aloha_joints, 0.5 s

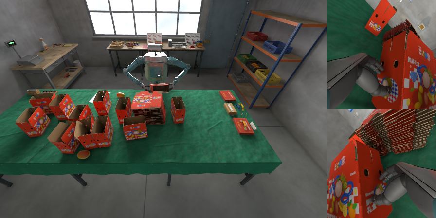R joints 61 52 -78 102 109 -26 47, 463 -71 141, -34 89 -32, 89 19 -41, 52, tips 15 14 124, 21 81 125, 4 81 125. L joints -9 71 -26 125 23 -5 129, 390 196 123, 17 -96 -22, -87 -25 42, 52, tips 14 -14 124, 21 -80 125, 4 -80 126. Torso joints 288. Base. Camera 2221 151 1322, -74 0 -67, -2 100 1
[-0.149, 1.245, -0.455, 2.183, 0.395, -0.079, 2.249, 0.54, 0.014, -0.014, 0.124, 0.021, -0.080, 0.125, 0.004, -0.080, 0.126, 1.069, 0.910, -1.366, 1.785, 1.901, -0.461, 0.812, 0.54, 0.015, 0.014, 0.124, 0.021, 0.081, 0.125, 0.004, 0.081, 0.125, 0.288, 0.000, 0.000, 0.000]

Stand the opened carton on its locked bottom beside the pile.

[0.149, 1.012, -0.598, 2.067, 0.184, -0.074, 1.976, 0.54, 0.019, -0.012, 0.125, 0.022, -0.079, 0.125, 0.004, -0.079, 0.126, 0.880, 1.015, -1.176, 1.875, 1.864, -0.201, 0.425, 0.54, 0.020, 0.014, 0.125, 0.021, 0.081, 0.125, 0.004, 0.081, 0.125, 0.288, 0.000, 0.000, 0.000]
